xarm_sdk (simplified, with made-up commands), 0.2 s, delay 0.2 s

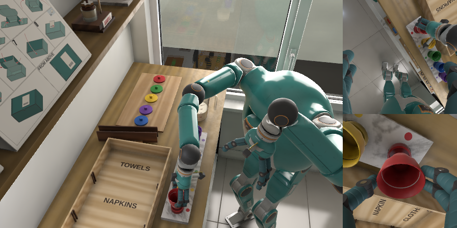R 594 60 108, 20 -6 -98, 29 96 0, 59, tips 0 -38 145, 12 37 146, -12 38 146. L 470 248 412, 21 -20 -96, 16 -96 23, 126, tips 0 75 145, 12 -74 147, -12 -74 147. Base. Camera 940 663 1170, -36 -65 -67, -86 51 -3
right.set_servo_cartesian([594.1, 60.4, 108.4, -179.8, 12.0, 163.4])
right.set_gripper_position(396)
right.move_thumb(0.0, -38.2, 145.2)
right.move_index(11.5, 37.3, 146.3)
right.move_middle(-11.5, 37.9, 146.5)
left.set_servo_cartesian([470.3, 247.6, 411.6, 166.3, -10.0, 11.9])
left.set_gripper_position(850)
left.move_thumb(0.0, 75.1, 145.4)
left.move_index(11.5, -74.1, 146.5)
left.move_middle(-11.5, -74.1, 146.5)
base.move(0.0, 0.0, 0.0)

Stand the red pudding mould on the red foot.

right.set_servo_cartesian([592.1, 58.8, 99.8, -179.6, 12.0, 163.4])
right.set_gripper_position(297)
right.move_thumb(0.0, -25.9, 143.3)
right.move_index(11.5, 28.9, 145.4)
right.move_middle(-11.5, 28.9, 145.5)
left.set_servo_cartesian([470.2, 247.2, 411.7, 166.3, -10.0, 11.9])
base.move(0.1, 0.2, 0.0)
